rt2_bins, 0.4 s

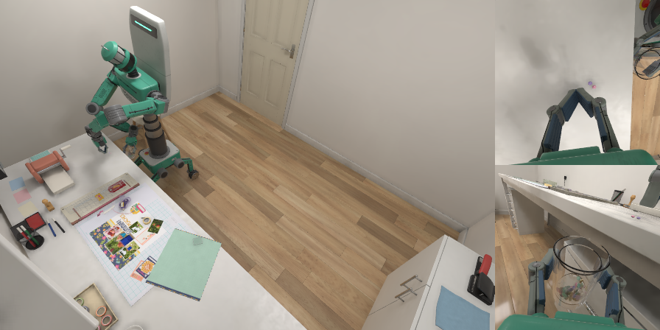R 296 136 682, 63 75 -18, 77 -64 0, 64. L 451 136 783, 0 0 -100, -100 -4 0, 0. Base. Camera 700 1708 2104, -52 -44 -73, -70 71 7

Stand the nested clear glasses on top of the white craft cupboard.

0 145 129 128 127 128 99 144 128 128 115 128 128 128 255 128 128 128
